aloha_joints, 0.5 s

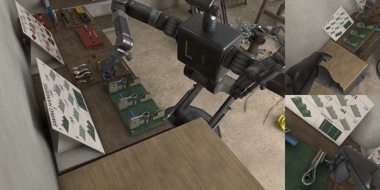R joints 132 58 -124 124 62 -69 89, 497 -256 36, 1 4 -100, 96 -28 0, 0, tips 18 37 106, 19 54 108, 7 45 62, -10 42 56, -22 41 51. L joints 128 81 -55 108 114 -109 12, 326 366 311, 0 0 -100, -87 49 0, 96, tips 15 12 123, 21 -106 124, 4 -106 125, -13 -107 122, -28 -104 102. Torso joints 171. Base. Camera 999 546 861, -48 -52 -71, -75 67 2
[2.231, 1.406, -0.965, 1.888, 1.998, -1.894, 0.201, 1.00, 0.015, 0.012, 0.123, 0.021, -0.106, 0.124, 0.004, -0.106, 0.125, -0.013, -0.107, 0.122, -0.028, -0.104, 0.102, 2.300, 1.021, -2.156, 2.168, 1.083, -1.203, 1.547, 0.00, 0.018, 0.037, 0.106, 0.019, 0.054, 0.108, 0.007, 0.045, 0.062, -0.010, 0.042, 0.056, -0.022, 0.041, 0.051, 0.171, 0.000, 0.000, 0.000]

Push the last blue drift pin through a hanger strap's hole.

[2.231, 1.406, -0.965, 1.889, 1.998, -1.894, 0.201, 1.00, 0.015, 0.012, 0.123, 0.021, -0.106, 0.124, 0.004, -0.106, 0.125, -0.013, -0.107, 0.122, -0.028, -0.104, 0.102, 2.287, 0.952, -2.144, 2.154, 1.089, -1.243, 1.584, 0.00, 0.021, 0.054, 0.094, 0.023, 0.037, 0.096, 0.007, 0.045, 0.063, -0.010, 0.041, 0.057, -0.021, 0.041, 0.051, 0.171, 0.000, 0.000, 0.000]
